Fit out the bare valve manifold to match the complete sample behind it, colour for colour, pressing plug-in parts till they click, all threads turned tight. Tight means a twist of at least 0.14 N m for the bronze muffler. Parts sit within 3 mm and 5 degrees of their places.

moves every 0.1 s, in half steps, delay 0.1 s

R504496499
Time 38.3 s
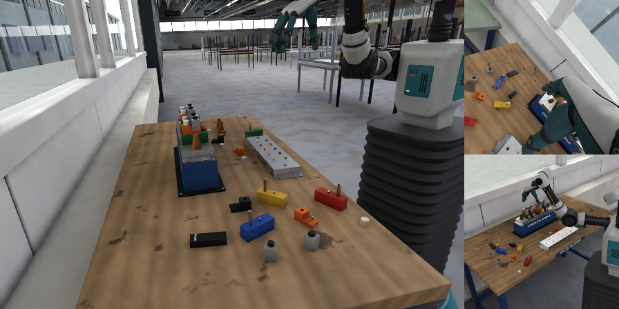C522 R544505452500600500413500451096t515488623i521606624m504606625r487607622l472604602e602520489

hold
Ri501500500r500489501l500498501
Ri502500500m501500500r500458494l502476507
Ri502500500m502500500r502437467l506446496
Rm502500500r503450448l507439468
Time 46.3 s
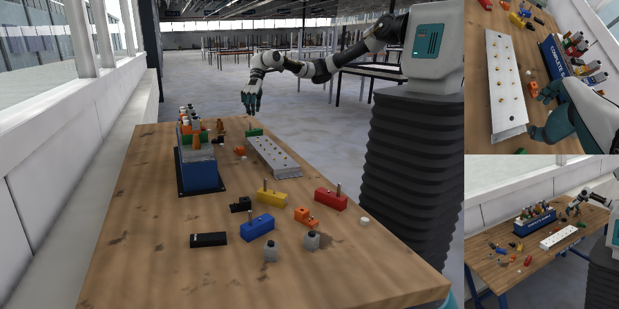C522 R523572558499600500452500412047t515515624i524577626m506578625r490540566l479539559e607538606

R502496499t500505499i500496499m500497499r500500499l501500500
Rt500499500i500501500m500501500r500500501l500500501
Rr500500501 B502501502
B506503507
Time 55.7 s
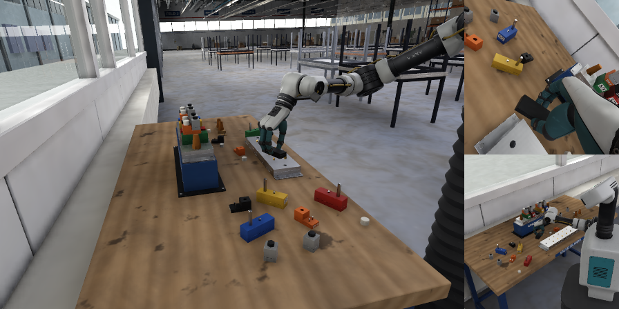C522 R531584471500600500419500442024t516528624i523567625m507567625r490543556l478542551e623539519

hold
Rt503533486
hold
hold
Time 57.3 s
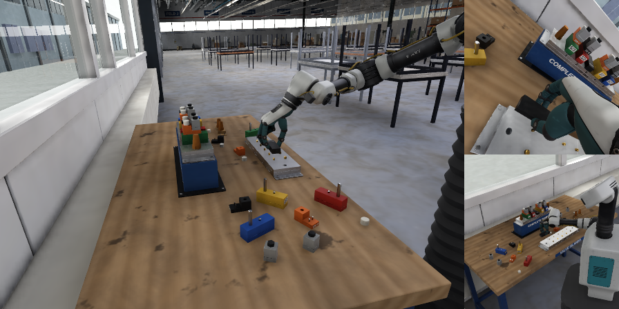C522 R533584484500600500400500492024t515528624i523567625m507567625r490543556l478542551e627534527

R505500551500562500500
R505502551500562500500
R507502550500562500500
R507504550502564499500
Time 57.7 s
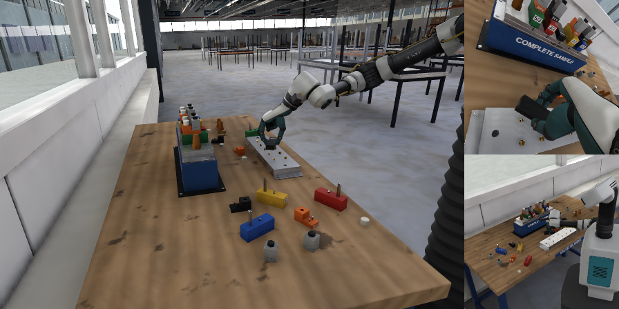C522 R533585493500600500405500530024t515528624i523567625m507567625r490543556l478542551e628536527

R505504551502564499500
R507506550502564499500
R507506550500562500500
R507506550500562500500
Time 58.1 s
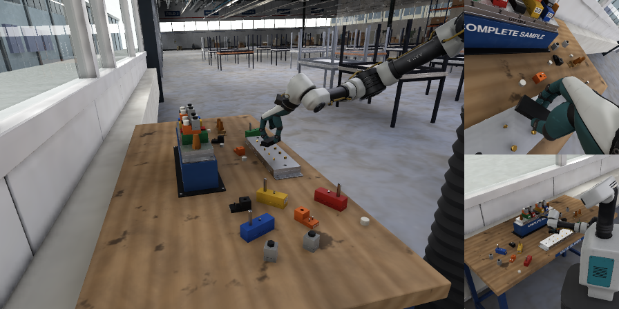C522 R534586505500600500430500572024t515528624i523567625m507567625r490543556l478542551e627542520

R505508551502562499500
R506512545502558499500
R507516540503550500500
R504520529501538502500
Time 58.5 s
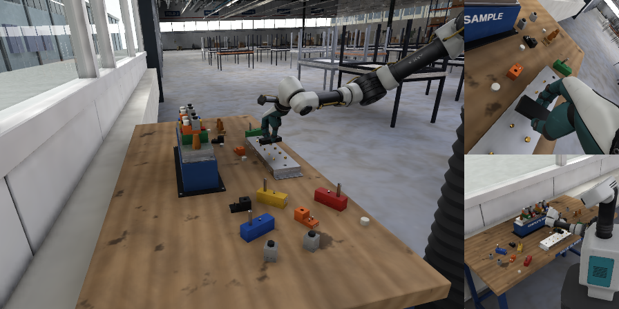C522 R535589515500600499465501594024t515528624i523567625m507567625r490543556l478542551e624545512

R504524519500524500500
R503516508500512500500
hold
hold
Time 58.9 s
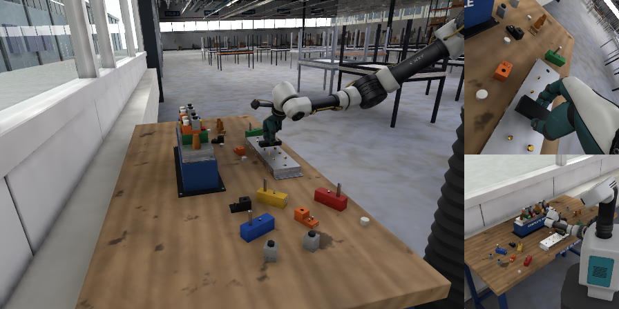C522 R535593518500600499480501598024t515528624i523567625m507567625r490543556l478542551e621546506

hold
R501496504502498503500
R498496507504496505500i499483495m498483493
R498498507
R501502502
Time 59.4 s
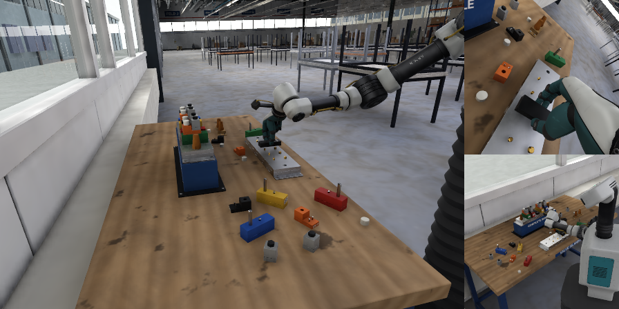C522 R534594519498600501479499598024t515528624i524567625m507567625r490543556l478542551e622546506

R503504500500500503500
R503504498t503532487i498484495m500484494
R503506500
R503508498
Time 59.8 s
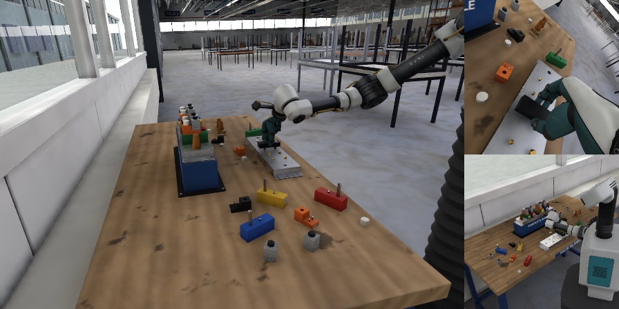C522 R534595519497600501478499598024t516528624i525567626m505567625r490543556l478542551e622547507

R503512498t503531488i497485496
R503516498
R503522498t503530489m499485494
R503528498t503529489i498485495
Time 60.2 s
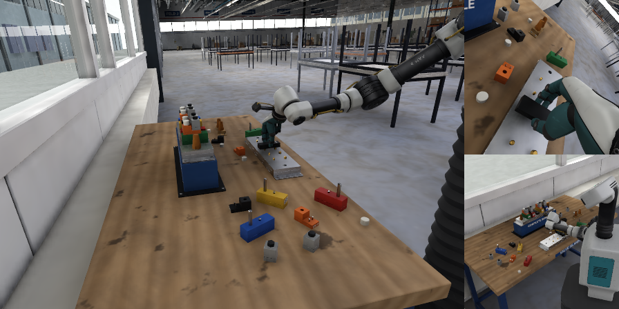C522 R534596519496600501478498598024t515528624i524567626m506567625r490543556l478542551e622547506

R503534498
R505538496i498484495
R505538496t504534486i497482494m500483493
R505532496t505538483i497479493m500481492
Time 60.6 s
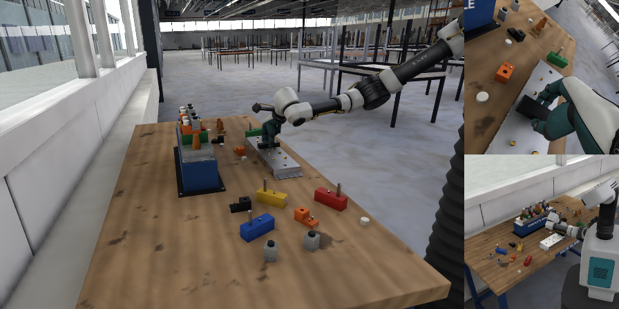C522 R534597520495600501478498598024t515528624i524567625m506567625r490543556l478542551e622548504

R506526495499500496500t505540481i497478492m499480492
R506516495t506541480m498480491
R505508496
R505502496t505540481
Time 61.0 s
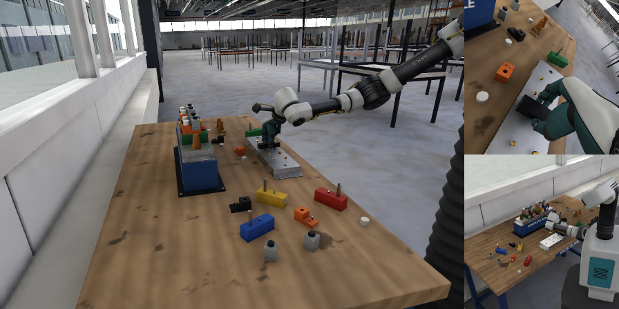C522 R534597520496600501478498598023t515529624i523567625m506567624r490543556l478542551e622548504

R506502495t505539482i498479492m501481492
Rt505538483i498480493
Rt505537484m500482493
Rt504535485i497482494m498483493
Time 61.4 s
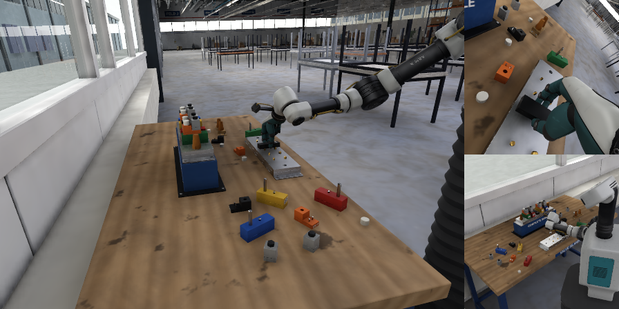C522 R534597520497600501478498598024t515528624i524566625m507567624r490543556l478542551e622547505

Rt504534485
R505500496t504533487i497483495m499484494
R504494499
R503488500t504533486i498482494
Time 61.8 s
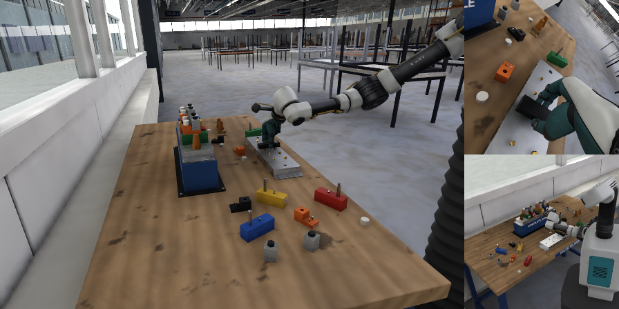C522 R534596520497600501478498598024t515528624i523567625m506567625r490543556l478542551e622547505

R503484500
R503484500
Rt503532487i498483495
hold
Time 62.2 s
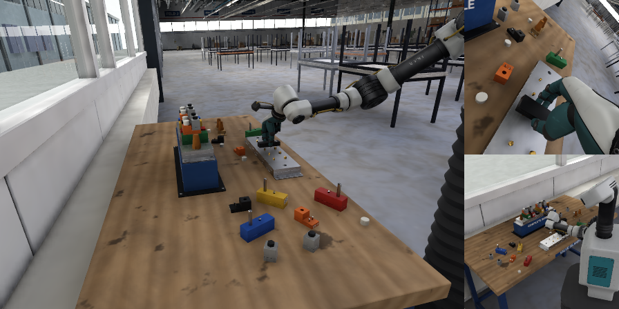C522 R534595520497600501478498598024t515528624i523567625m506567625r490543556l478542551e622547506

hold
R503498498500500503500
R505502496499498506500
R505504496501498504500t503531488m499485494
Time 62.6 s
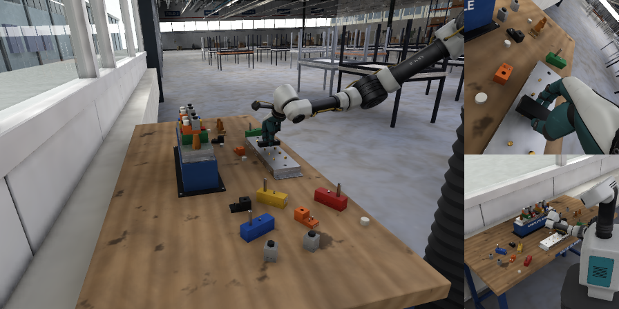C522 R534595520497600501478498598024t515528624i523567626m506567625r490543556l478542551e622547507

R504504499
R502506499
R502508499
R503512498
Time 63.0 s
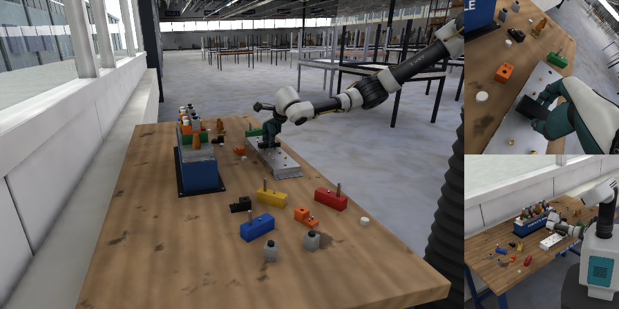C522 R534596520495600501477498597024t515528624i523567626m505567625r490543556l478542551e623547507

R504520499
R504526499
R503532498
R503540498499500498500
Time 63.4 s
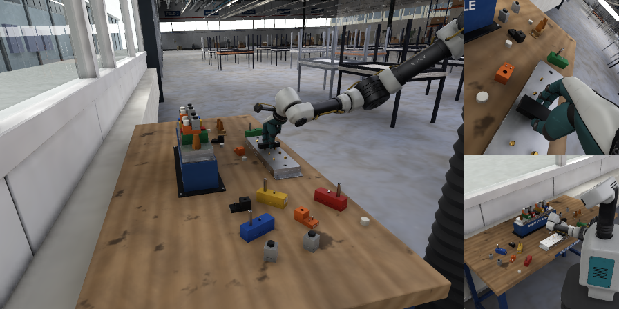C522 R534597520494600502477497597024t515528624i523567626m505567625r490543556l478542551e623548506

R503546498t504533487i498482494m500484494
Rt505536485i498480493m500483493
Rt505538483i498479493m500482493
R505532496t505540481i498478492m500481492
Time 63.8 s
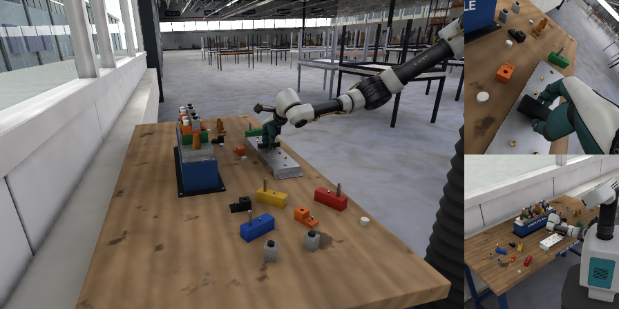C522 R534598520493600501477497597024t514528624i523567625m505567624r490543556l478542551e623548505

R505522496t506541481m500480492
R505514496
R505506496
R505506496t505540482i498479492m500481492
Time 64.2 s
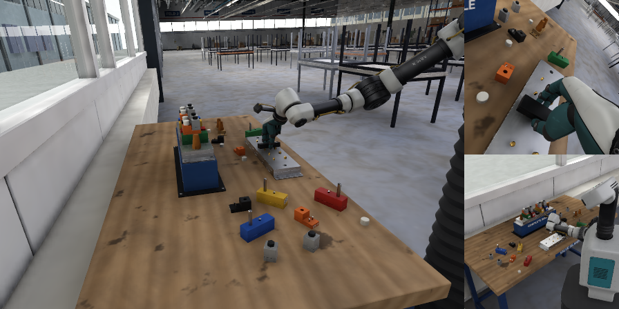C522 R534597520494600501477498597024t515528624i523567625m505567624r490543556l478542551e623548506

Rt505538483i498480493m500482493
Rt505537484i498481493m500483493
Rt504536485i498482494
Rt504535486m499484494
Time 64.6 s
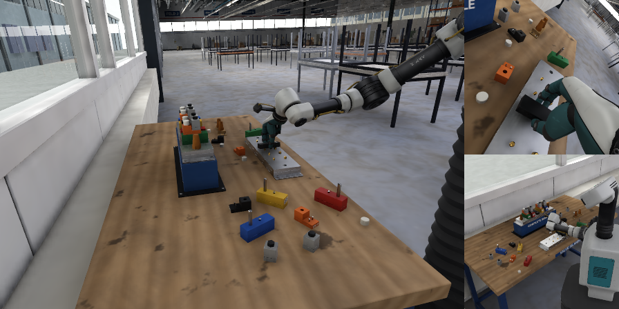C522 R534597520494600501477498597024t515527624i524566625m506566624r490543556l478542551e623548507

R505504496t504534486i497483494
R503502498m499485494
R503496498t504533487
R503490498
R502486499t504534486m500484494
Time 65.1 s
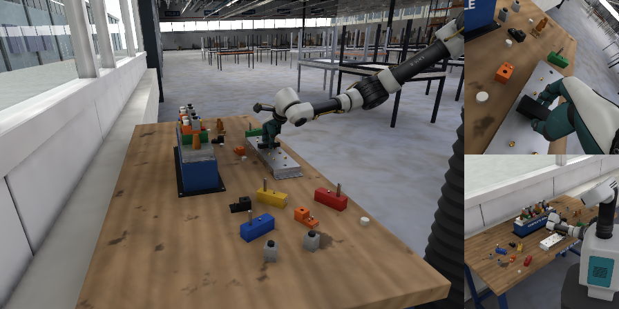C522 R534597520495600501477498597024t515527624i523566625m506567624r490543556l478542551e623548507

R501484502
R503486500
hold
hold
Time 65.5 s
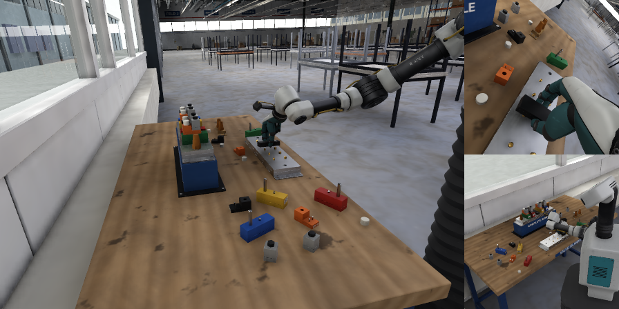C522 R534595520495600501477498597024t515527624i523566625m506567625r490543556l478542551e623547508

hold
R503500498497500502500
R504502495495498504500t503533487i499484495m499485494
R505504496
R504506499
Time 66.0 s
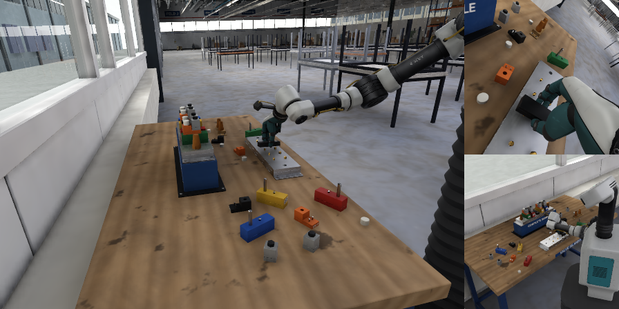C522 R534596520493600499477499597024t515527624i523566625m506567625r490543556l478542551e624547510

R502508499
R502508499
R503512498
R503518498t504532488
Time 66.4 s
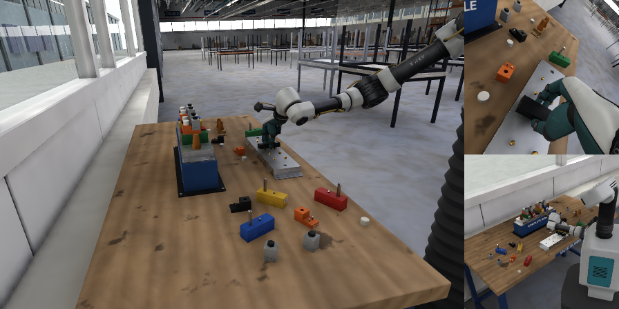C522 R534597520493600499476499597024t515527624i524566625m506567625r490543556l478542551e624547509

R503522498499500498500
R504528499
R503534498
R503540498t504533487i497483494
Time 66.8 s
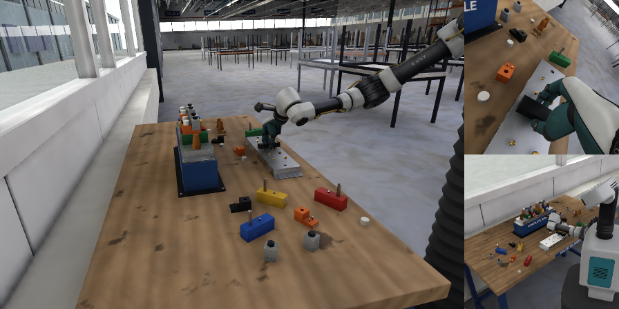C522 R534597520492600499476499597024t515527624i524566625m506567624r490543556l478542551e624547508

R503544498t504535486i497482494m499484494
R503548498t505538484i497481494m499483494
R504550499t506542480i497479492m499481492
R506546498t506543479i497478492m500480492
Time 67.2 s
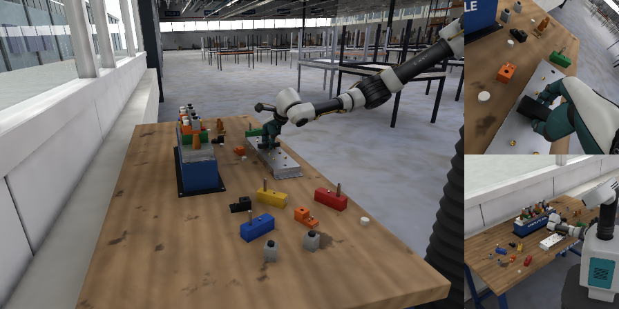C522 R533598520492600499476499597024t514527624i523566625m506566624r490543556l478542551e623548507

R506538498t507544479
R506528498
R504516499
R504508499t506542480i498479492m498481492
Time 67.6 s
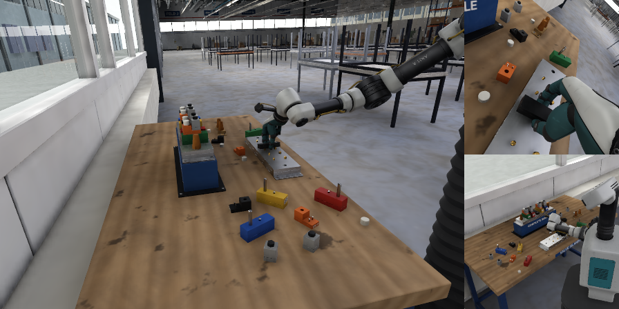C522 R534598520492600499476499597024t514527624i522566625m507566624r490543556l478542551e624548507

R505508496t506541482i498480493
Rt506540482m498482493
Rt506539483i499481493m499483493
Rt505538484i499481494
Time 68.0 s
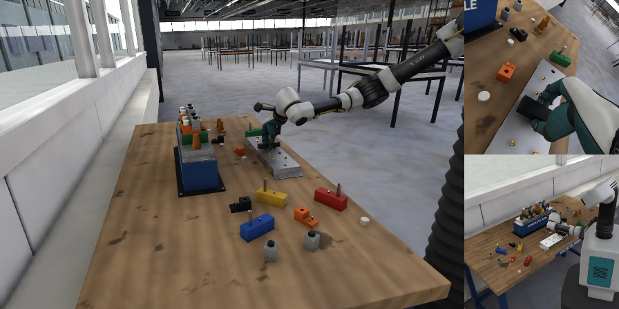C522 R533598520493600498476500597024t514527624i522566625m506566624r490543556l478542551e624547509

Ri498482494
R503506498t505537485m499484494
R503502498t505536486
R503496498
R502490499
R502484499
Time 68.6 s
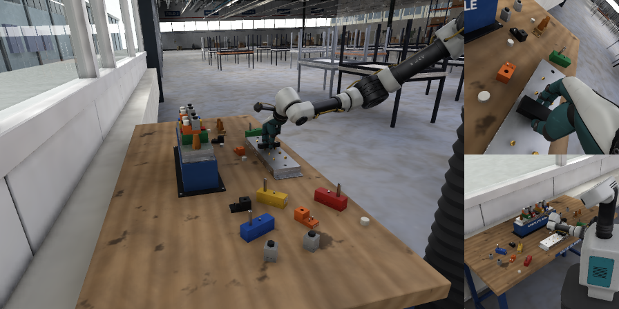C522 R534597520493600498476500597024t514527624i523566625m505566624r490543556l478542551e624547509

R502482499t504535486i498483494
R504486499t504534486m500485494
hold
hold
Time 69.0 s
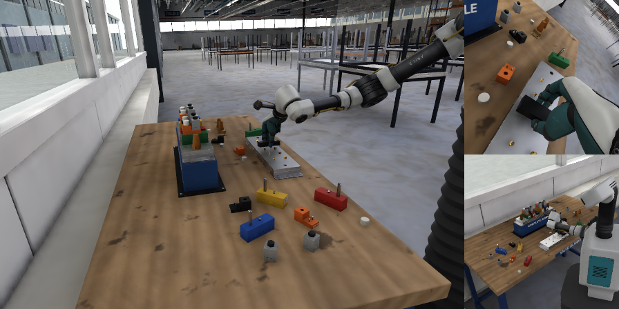C522 R533595520494600498476500597024t514527624i523566625m505566624r490543556l478542551e624546510

R502494499
hold
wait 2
R504496495506502501500t503534486m500485494
R504496492512502503500
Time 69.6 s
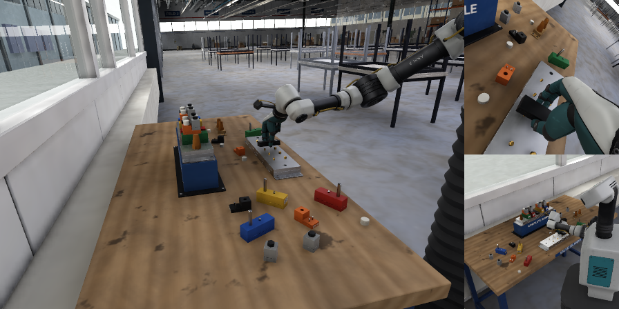C522 R533595520494600498476500597024t514527624i523566625m506566624r490543556l478542551e624546510

R506498488520504503500
R505498486522504503500
R505498486520504503500
R504498489517502503500
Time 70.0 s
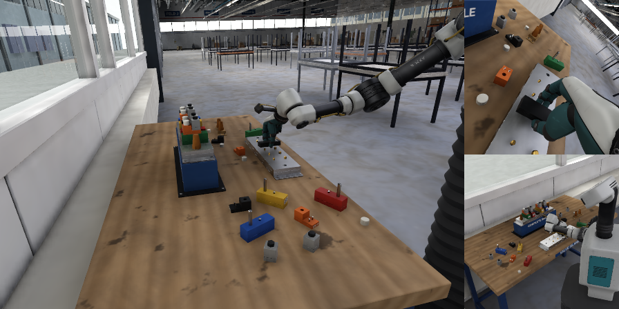C522 R534595519492599510479489597024t514527624i523566625m506566624r490543556l478542551e624550504

R504498495
R503502498
R503504500
R504506499
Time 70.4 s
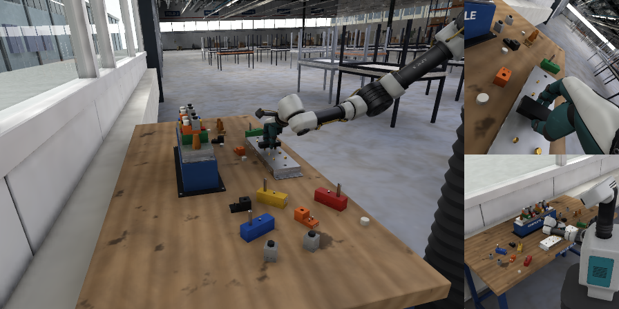C522 R534596518491598517480481596024t514527624i523566625m506566624r490543556l478542551e624552500

R503504498
R502504499t503533487
R502504499
hold
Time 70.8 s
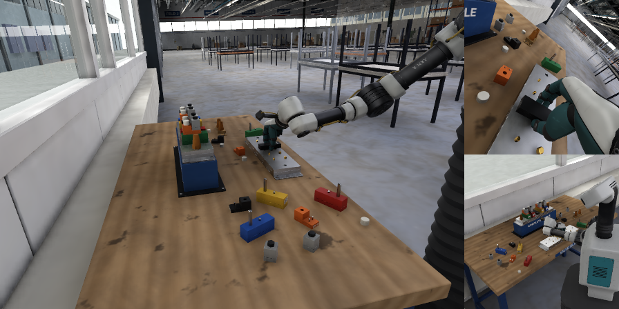C522 R534597518491598517480482596024t514527624i523566625m506566624r490543556l478542551e624552499

R503502498
hold
R502502499500500500500
hold
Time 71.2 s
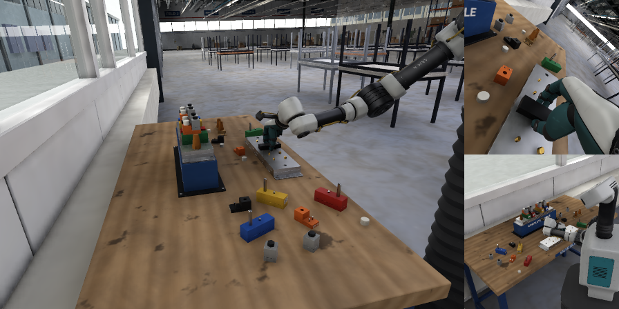C522 R534598518491598517480481596024t514527624i523566625m506566624r490543556l478542551e624552499

hold
R503498498500502500500
hold
hold
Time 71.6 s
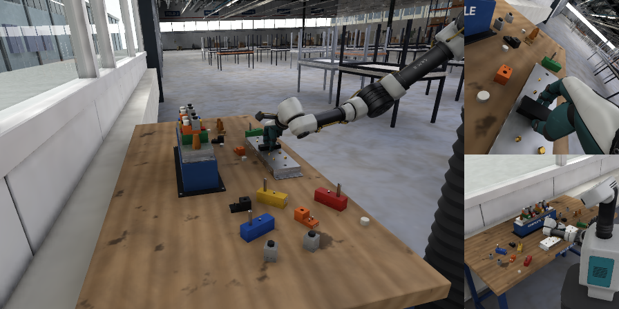C522 R534598518491598517481482596024t514527624i523566625m506566624r490543556l478542551e624552499

R502500499
R502502499
hold
hold
R502498499t502526491i499487496m500488495
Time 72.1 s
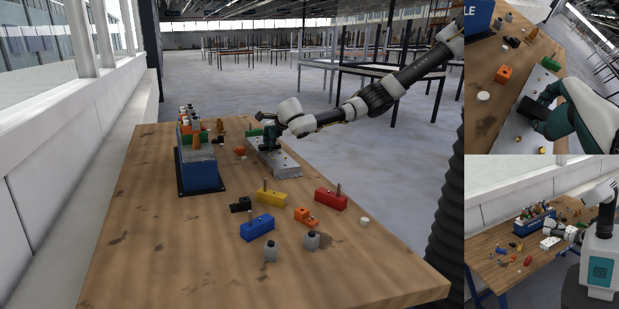C522 R534598518491598517481482596024t513527624i523566625m506566625r490543556l478542551e624552498

R502496499t501509498i500496499m500496499
R503496500496500498500t500499500i500501500m500501500
R503496500489500496500t500497500i500503500m500503500
R503494500484500492500t500495500i499505500m500504500
R503494500480500490500t500494500i500506500m500506500r500498504l500498504
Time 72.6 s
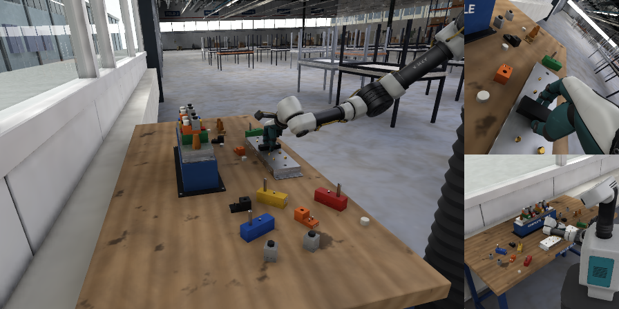C522 R534598518492599514481485597029t514525624i523568625m506569625r490543556l478542551e623552499

R501492502480500490500t501496500i501503500m500503500r500499503l500499503
R502494503484498492500t501499500r500498507l501498506
Rt501501500r500499504
Rr500500504l500500503
